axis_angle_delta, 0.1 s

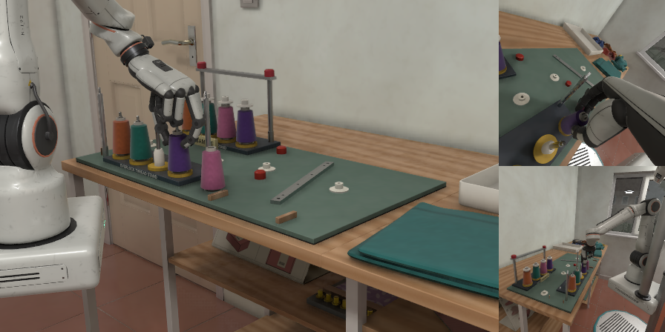R 352 300 112, 1 0 -100, 83 -56 1, 32, tips 21 38 176, 34 91 177, 8 92 178, -15 61 80, -31 60 72. Base. Camera 281 -1173 466, 15 95 -28, 99 -17 -3

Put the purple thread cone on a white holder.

position: 0.0 0.0 -0.2; gripper: 3.1; thumb: 0.0 -0.1 0.0; index: 0.0 0.1 0.0; middle: 0.0 0.1 0.0; ring: 0.0 0.0 0.0; little: 0.1 0.0 0.0
base: 0.0 0.0 0.0
